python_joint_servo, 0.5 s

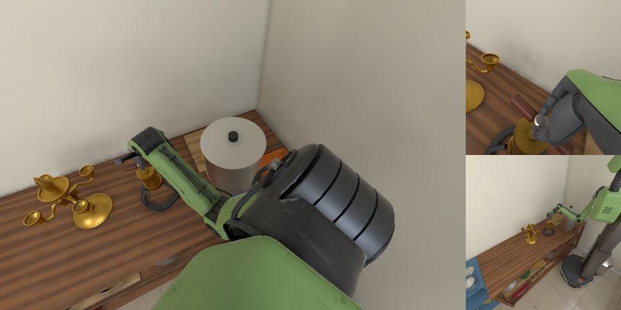R joints 18 -2 99 -79 20, 586 -126 255, 6 23 -97, 97 -26 0, 7, tips 15 30 124, 16 61 125, 7 43 74, -10 40 65. Torso joints 865. Base. Camera 95 -55 848, 35 -44 -83, -78 -63 0
arm.servo_j([0.321, -0.035, 1.735, -1.375, 0.342])
arm.gripper.move(0.007)
arm.move_thumb(0.015, 0.030, 0.124)
arm.move_index(0.016, 0.061, 0.125)
arm.move_middle(0.007, 0.043, 0.074)
arm.move_ring(-0.010, 0.040, 0.065)
torso.move(0.865)
base.move(0.000, 0.000, 0.000)

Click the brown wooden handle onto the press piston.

arm.servo_j([0.327, -0.033, 1.728, -1.373, 0.343])
arm.gripper.move(0.000)
arm.move_thumb(0.020, 0.069, 0.105)
arm.move_index(0.024, 0.025, 0.105)
arm.move_middle(0.007, 0.043, 0.068)
arm.move_ring(-0.010, 0.040, 0.061)
